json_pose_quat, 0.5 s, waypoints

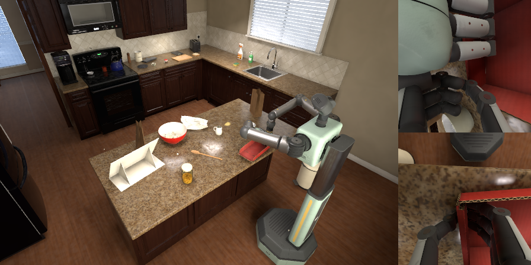R 479 -110 936, 0 -1 -100, -9 100 -1, 8, tips 0 -14 144, 23 11 145, 0 12 146, -23 11 146. L 558 -103 983, -11 -70 -70, 14 69 -71, 0, tips 0 -6 143, 23 -11 108, 0 -11 108, -23 -11 108. Base. Camera -435 1450 2303, 63 -51 -59, -63 -78 0
{"right": {"position": [0.479, -0.110, 0.936], "rotation": [0.001, -0.047, 0.999, -0.005], "gripper": 0.008, "thumb": [0.000, -0.014, 0.144], "index": [0.023, 0.011, 0.145], "middle": [0.000, 0.012, 0.146], "ring": [-0.023, 0.011, 0.146]}, "left": {"position": [0.558, -0.103, 0.983], "rotation": [0.026, -0.085, -0.918, 0.386], "gripper": 0.000, "thumb": [0.000, -0.006, 0.143], "index": [0.023, -0.011, 0.108], "middle": [0.000, -0.011, 0.108], "ring": [-0.023, -0.011, 0.108]}, "base": [0.000, 0.000, 0.000]}

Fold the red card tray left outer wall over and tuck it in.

{"right": {"position": [0.481, -0.108, 0.935], "rotation": [0.000, -0.048, 0.999, 0.002], "gripper": 0.000, "thumb": [0.000, 0.011, 0.131], "index": [0.023, -0.003, 0.139], "middle": [0.000, 0.000, 0.142], "ring": [-0.023, -0.002, 0.140]}, "left": {"position": [0.556, -0.097, 0.961], "rotation": [0.034, -0.078, -0.923, 0.375], "gripper": 0.029, "thumb": [0.000, 0.034, 0.154], "index": [0.023, -0.011, 0.109], "middle": [0.000, -0.012, 0.108]}}
